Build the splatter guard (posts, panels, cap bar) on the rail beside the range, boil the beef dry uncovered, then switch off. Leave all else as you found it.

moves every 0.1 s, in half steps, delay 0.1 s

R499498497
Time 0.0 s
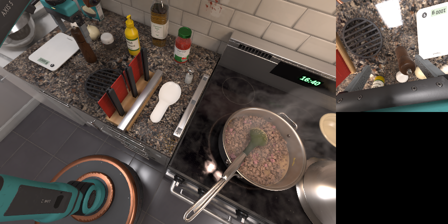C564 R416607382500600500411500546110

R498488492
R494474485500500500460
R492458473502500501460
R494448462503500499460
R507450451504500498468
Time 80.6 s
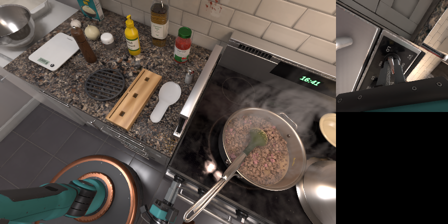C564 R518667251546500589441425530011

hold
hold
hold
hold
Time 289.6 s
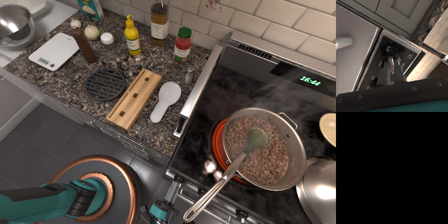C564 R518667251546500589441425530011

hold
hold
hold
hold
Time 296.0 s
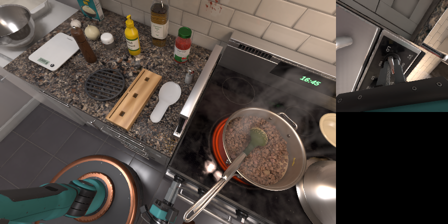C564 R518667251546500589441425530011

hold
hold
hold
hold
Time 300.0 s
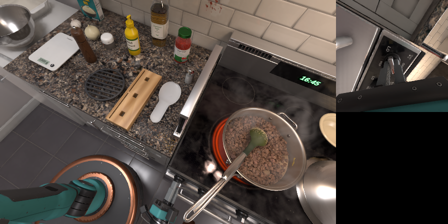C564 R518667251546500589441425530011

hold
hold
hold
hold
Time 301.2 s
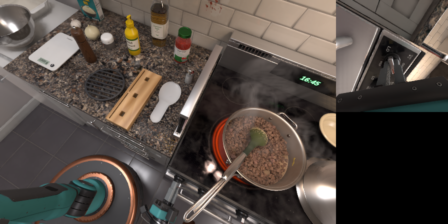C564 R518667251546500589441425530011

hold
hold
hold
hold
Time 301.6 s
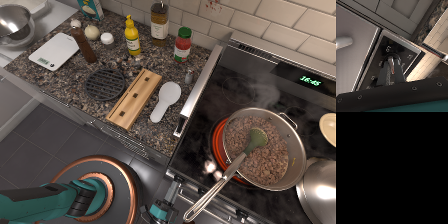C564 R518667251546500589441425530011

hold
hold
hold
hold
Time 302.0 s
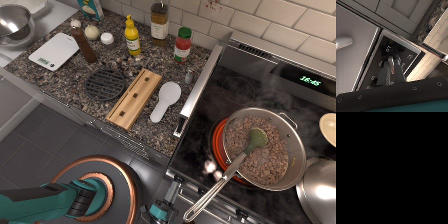C564 R518667251546500589441425530011

hold
hold
hold
hold
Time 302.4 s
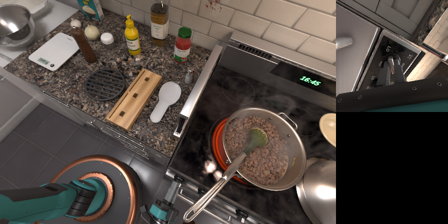C564 R518667251546500589441425530011

hold
hold
hold
hold
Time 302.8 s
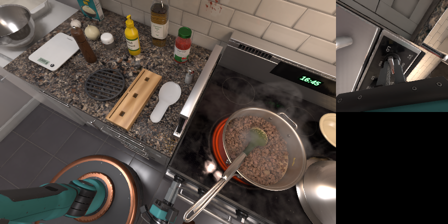C564 R518667251546500589441425530011

hold
hold
hold
hold
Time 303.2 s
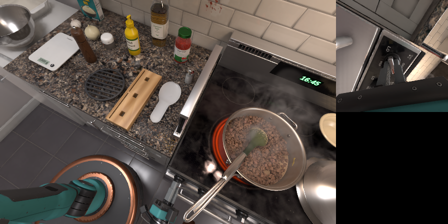C564 R518667251546500589441425530011

hold
hold
hold
hold
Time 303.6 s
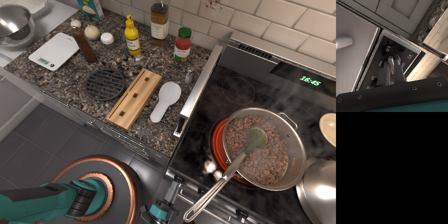C564 R518667251546500589441425530011

hold
hold
hold
hold
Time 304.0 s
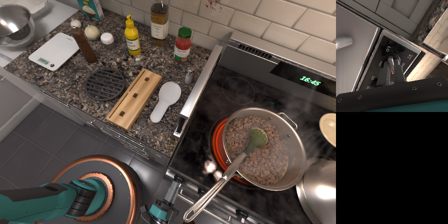C564 R518667251546500589441425530011

hold
hold
hold
hold
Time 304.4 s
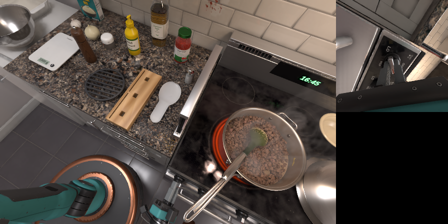C564 R518667251546500589441425530011

hold
hold
hold
hold
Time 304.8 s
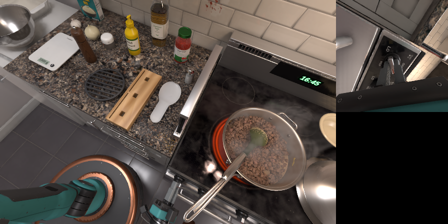C564 R518667251546500589441425530011

hold
hold
hold
hold
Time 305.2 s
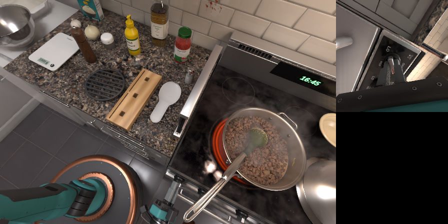C564 R518667251546500589441425530011

hold
hold
hold
hold
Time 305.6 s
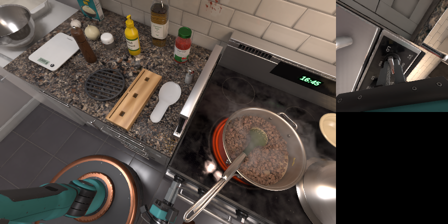C564 R518667251546500589441425530011

hold
hold
hold
hold
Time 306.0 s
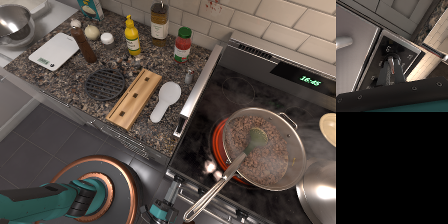C564 R518667251546500589441425530011

hold
hold
hold
hold
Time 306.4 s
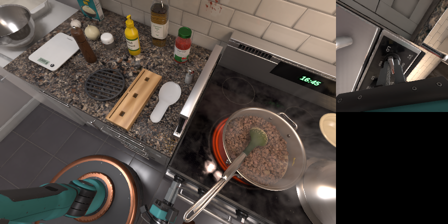C564 R518667251546500589441425530011

hold
hold
hold
hold
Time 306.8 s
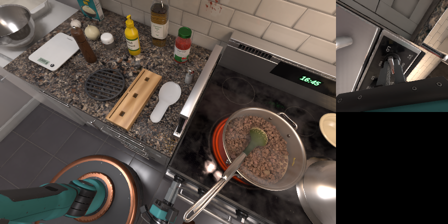C564 R518667251546500589441425530011

hold
hold
hold
hold
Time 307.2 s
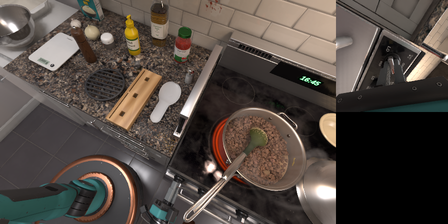C564 R518667251546500589441425530011

hold
hold
hold
hold
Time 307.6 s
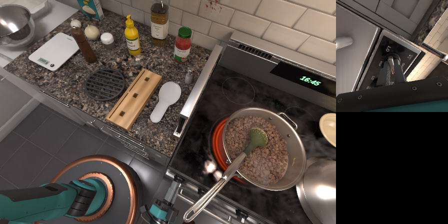C564 R518667251546500589441425530011

hold
hold
hold
hold
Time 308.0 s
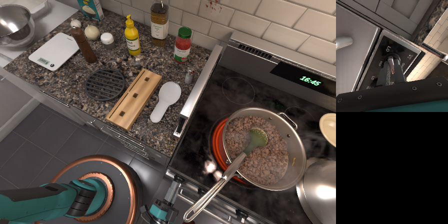C564 R518667251546500589441425530011

hold
hold
hold
hold
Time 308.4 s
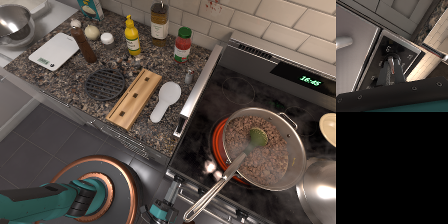C564 R518667251546500589441425530011

hold
hold
hold
hold
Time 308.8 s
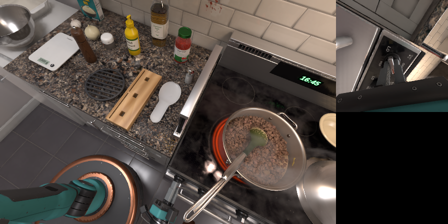C564 R518667251546500589441425530011

hold
hold
hold
hold
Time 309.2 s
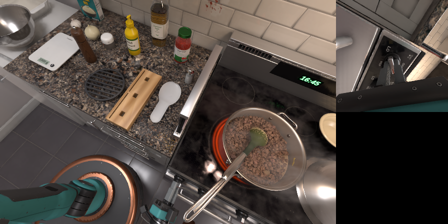C564 R518667251546500589441425530011

hold
hold
hold
hold
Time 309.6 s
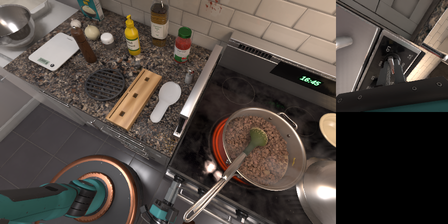C564 R518667251546500589441425530011

hold
hold
hold
hold
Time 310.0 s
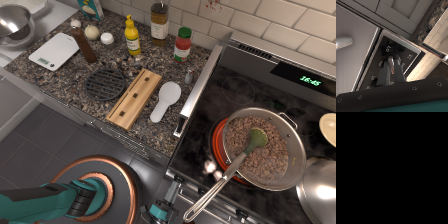C564 R518667251546500589441425530011

hold
hold
hold
hold
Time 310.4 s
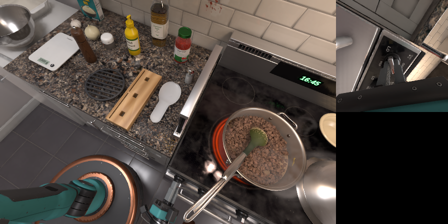C564 R518667251546500589441425530011

hold
hold
hold
hold
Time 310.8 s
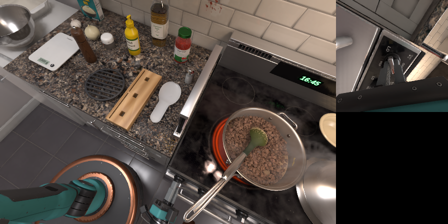C564 R518667251546500589441425530011

hold
hold
hold
hold
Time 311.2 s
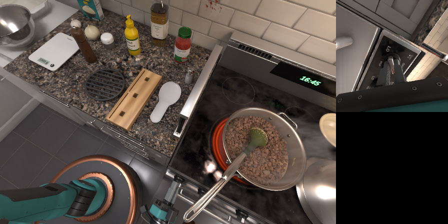C564 R518667251546500589441425530011

hold
hold
hold
hold
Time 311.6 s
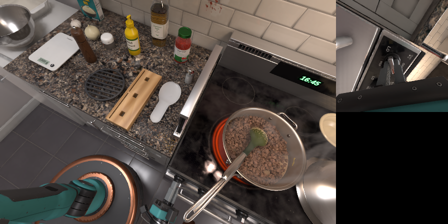C564 R518667251546500589441425530011

hold
hold
hold
hold
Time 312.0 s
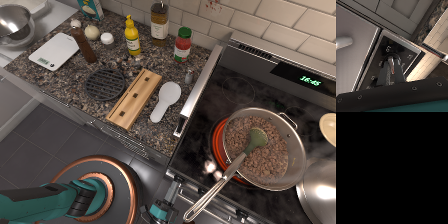C564 R518667251546500589441425530011

hold
hold
hold
hold
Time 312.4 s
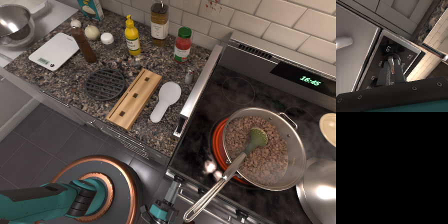C564 R518667251546500589441425530011

hold
hold
hold
hold
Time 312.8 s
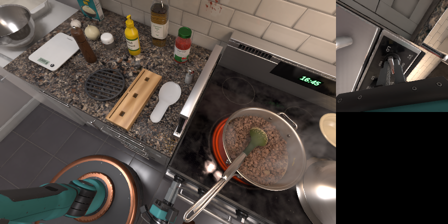C564 R518667251546500589441425530011

hold
hold
hold
hold
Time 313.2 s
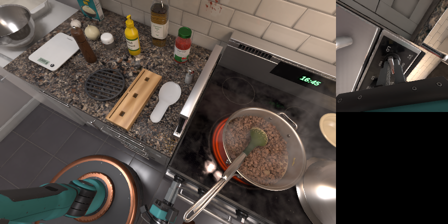C564 R518667251546500589441425530011

hold
hold
hold
hold
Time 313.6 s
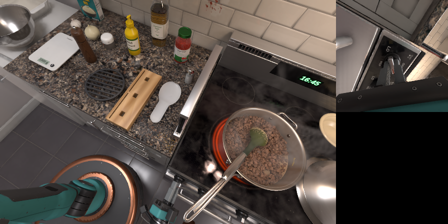C564 R518667251546500589441425530011

hold
hold
hold
hold
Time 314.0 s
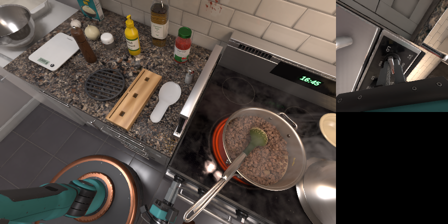C564 R518667251546500589441425530011

hold
hold
hold
hold
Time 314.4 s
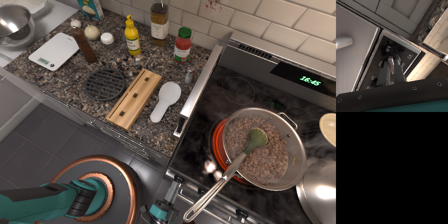C564 R518667251546500589441425530011

hold
hold
hold
hold
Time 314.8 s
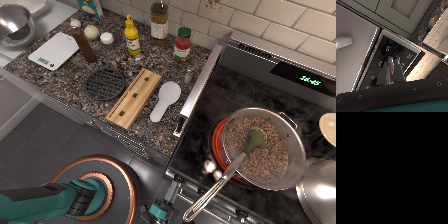C564 R518667251546500589441425530011

hold
hold
hold
hold
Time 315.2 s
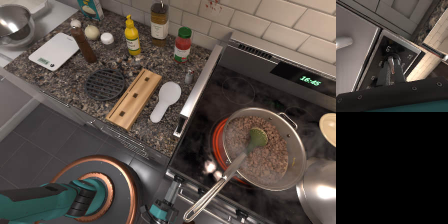C564 R518667251546500589441425530011

hold
hold
hold
hold
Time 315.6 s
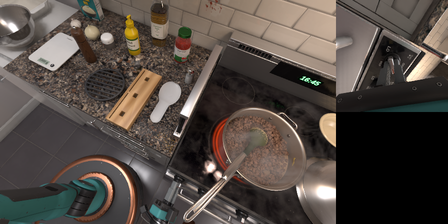C564 R518667251546500589441425530011

hold
hold
hold
hold
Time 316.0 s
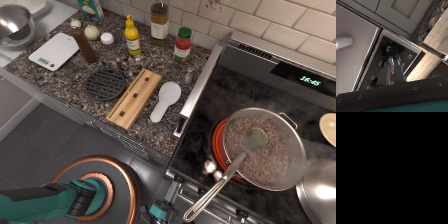C564 R518667251546500589441425530011

hold
hold
hold
hold
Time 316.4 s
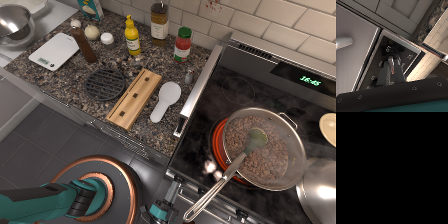C564 R518667251546500589441425530011

hold
hold
hold
hold
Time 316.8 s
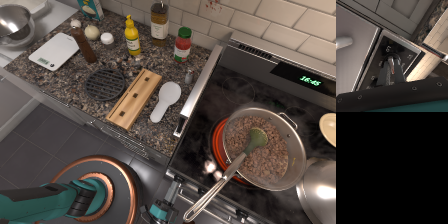C564 R518667251546500589441425530011

hold
hold
hold
hold
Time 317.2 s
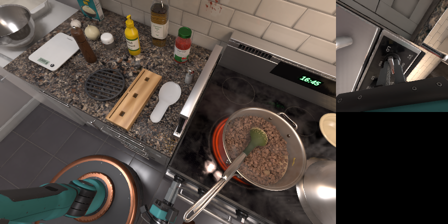C564 R518667251546500589441425530011

hold
hold
hold
hold
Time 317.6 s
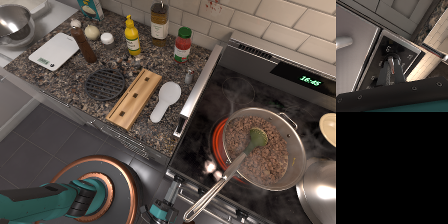C564 R518667251546500589441425530011

hold
hold
hold
hold
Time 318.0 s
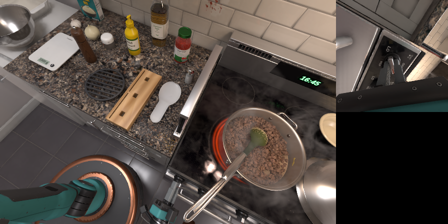C564 R518667251546500589441425530011

hold
hold
hold
hold
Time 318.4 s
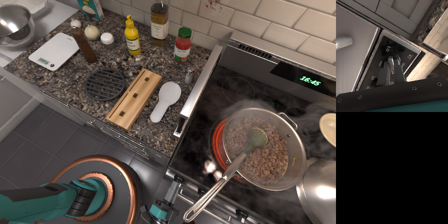C564 R518667251546500589441425530011

hold
hold
hold
hold
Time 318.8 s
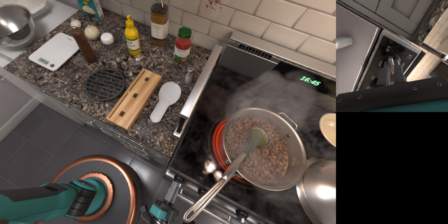C564 R518667251546500589441425530011

hold
hold
hold
hold
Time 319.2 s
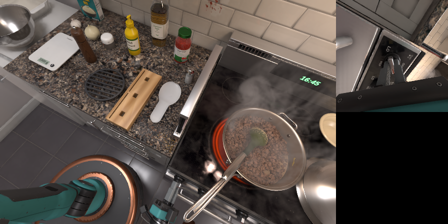C564 R518667251546500589441425530011

hold
hold
hold
hold
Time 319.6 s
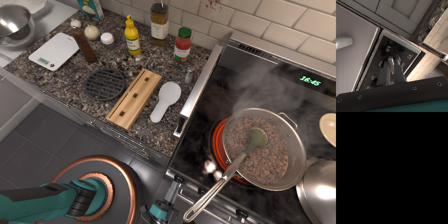C564 R518667251546500589441425530011

hold
hold
hold
hold
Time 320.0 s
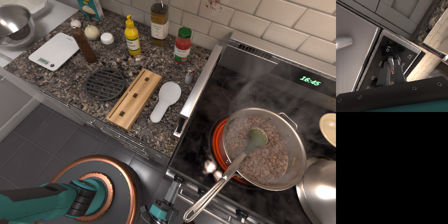C564 R518667251546500589441425530011

hold
hold
hold
hold
